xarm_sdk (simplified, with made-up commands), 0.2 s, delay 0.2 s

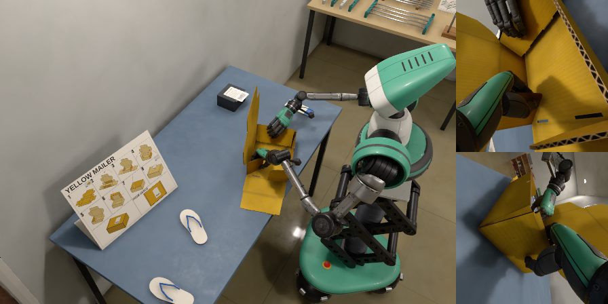R 509 -133 51, 53 34 -78, -14 94 32, 24, tips 15 34 123, 22 74 125, 4 73 125, -12 71 121, -28 70 110. L 509 74 28, 36 17 -92, -44 90 -1, 0, tips 18 -44 123, 16 -56 126, 4 -52 125, -12 -47 121, -27 -49 109. Base. Camera 207 1252 1462, 24 -62 -74, -93 -37 0
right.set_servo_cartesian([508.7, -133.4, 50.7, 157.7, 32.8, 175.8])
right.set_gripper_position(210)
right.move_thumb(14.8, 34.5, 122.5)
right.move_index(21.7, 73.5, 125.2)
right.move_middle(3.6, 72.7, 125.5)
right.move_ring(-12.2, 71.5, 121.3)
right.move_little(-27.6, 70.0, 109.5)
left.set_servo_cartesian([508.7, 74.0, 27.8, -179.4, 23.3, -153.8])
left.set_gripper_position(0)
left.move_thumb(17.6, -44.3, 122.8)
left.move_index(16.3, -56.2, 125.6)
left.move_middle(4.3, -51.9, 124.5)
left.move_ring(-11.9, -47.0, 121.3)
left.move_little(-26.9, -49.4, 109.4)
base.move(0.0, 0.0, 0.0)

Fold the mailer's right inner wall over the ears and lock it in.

right.set_servo_cartesian([507.3, -133.5, 45.8, 156.5, 39.0, 172.9])
right.set_gripper_position(29)
right.move_thumb(18.6, 56.7, 113.4)
right.move_index(20.4, 56.0, 121.2)
right.move_middle(3.8, 61.6, 122.6)
right.move_ring(-12.2, 66.1, 120.6)
right.move_little(-27.6, 68.4, 109.5)
left.set_servo_cartesian([508.5, 74.8, 26.5, -178.9, 23.3, -153.1])
left.move_thumb(17.0, -69.4, 109.8)
left.move_index(19.9, -36.5, 116.9)
left.move_middle(4.9, -42.7, 119.5)
left.move_ring(-12.2, -44.8, 119.7)
left.move_little(-27.6, -49.0, 109.3)
